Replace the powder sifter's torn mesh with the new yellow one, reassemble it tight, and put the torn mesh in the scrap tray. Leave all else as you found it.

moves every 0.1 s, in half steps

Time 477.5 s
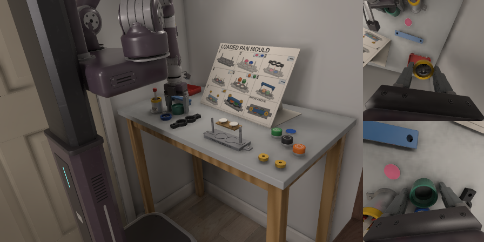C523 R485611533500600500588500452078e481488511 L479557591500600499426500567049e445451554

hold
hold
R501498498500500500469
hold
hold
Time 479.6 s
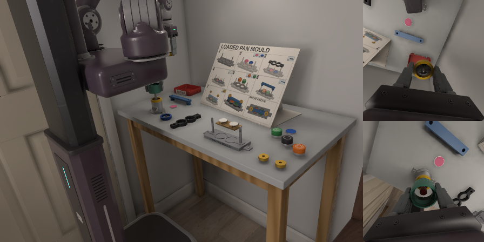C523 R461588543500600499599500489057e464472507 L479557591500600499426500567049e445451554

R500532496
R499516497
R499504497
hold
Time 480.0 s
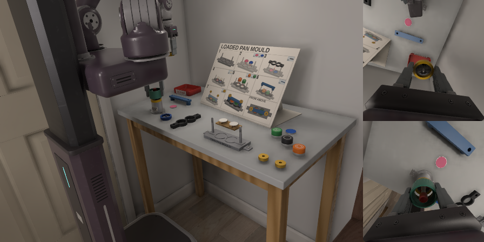C523 R460592543500600500599500489057e464475509 L479557591500600499426500567049e445451554

hold
hold
R501508498
R501516498
R501516498
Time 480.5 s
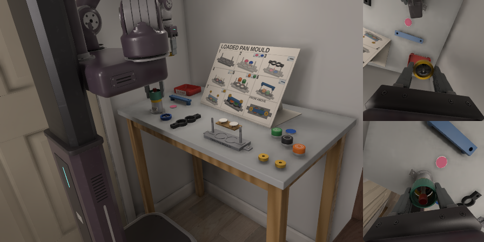C523 R461594543500600500599500489057e464477509 L479557591500600499426500567049e445451554

R501514498
R500514496
R499512497
R499508497
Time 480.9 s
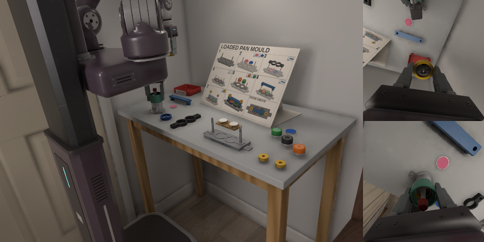C523 R461598543500600500599500489057e464480510 L479557591500600499426500567049e445451554

hold
hold
R501500498500542500500
R501500498500586500500
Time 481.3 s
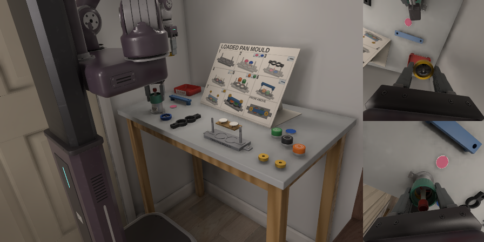C523 R461598543500600500597500477057e463480511 L479557591500600499426500567049e445451554

R501500498500602500500
R501500498501604498500
R501500498501604498500
R501500498501602498500
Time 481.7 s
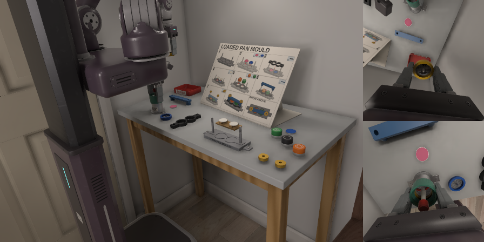C523 R461598543500600500553500415057e464480511 L479557591500600499426500567049e445451554

R501500498501602498500
R501500498499604497500
R501500498499602497500
R501500498498602499500
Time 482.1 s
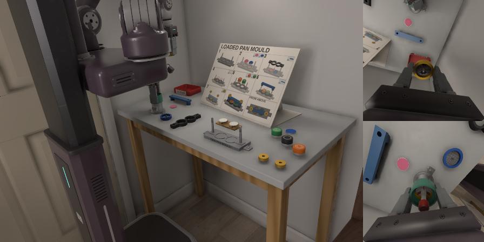C523 R461598543500600501478500402057e464480511 L479557591500600499426500567049e445451554

R501500498498602499500
R501500498498602499500
R501500498498604499500
R501500498498602499500
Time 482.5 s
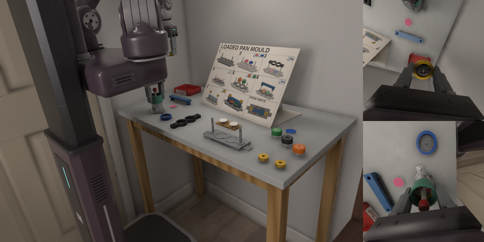C523 R461598543500600501416500445057e464480511 L479557591500600499426500567049e445452554

R501500498498604499500
R501500498498604499500
R501500498498602499500
R501500498498602499500
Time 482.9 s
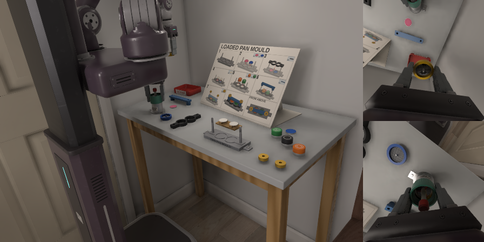C523 R461598543500600500402500520057e463480511 L479557591500600499426500567049e445452554

R501500498500604500500
R501500498500604500500
R501500498500602500500
R501500498500604500500
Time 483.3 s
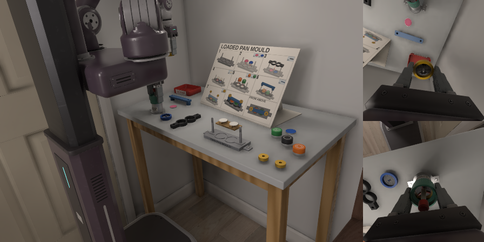C523 R460598543500600501445500583057e463480511 L479557591500600499426500567049e445452554

R501500498500602500500
R501500498500604500500
R501500498498602499500
R501500498498604499500
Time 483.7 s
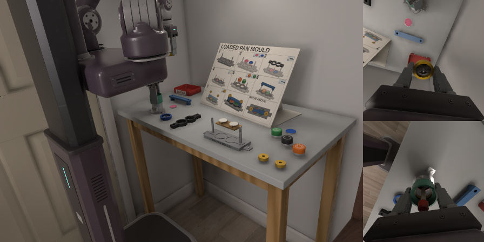C523 R460599543500600501519499598057e463480511 L479557591500600499426500567049e445451554

R501500498500602500500
R501500498500602500500
R501500498498602499500
R501500498498596499510
